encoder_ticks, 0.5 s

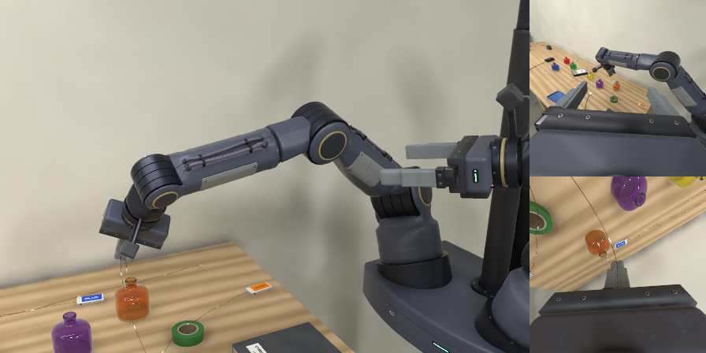R joints -24 63 -43 44 -21 75 121, 675 -278 176, 13 -61 -78, 88 -29 37, 0. L joints -8 -18 -12 117 62 57 86, 383 135 416, 51 -84 -16, -85 -53 4, 110. Torso joints 509. Base. Camera 940 718 654, -47 -82 -31, -87 50 0
1772,2767,1559,2543,1809,2905,3428,0,1960,1847,1914,3381,2748,2696,3026,110,509,0,0,2048

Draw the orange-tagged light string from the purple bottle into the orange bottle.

1770,2774,1560,2557,1810,2891,3438,0,1960,1848,1913,3380,2748,2697,3026,110,509,0,0,2048
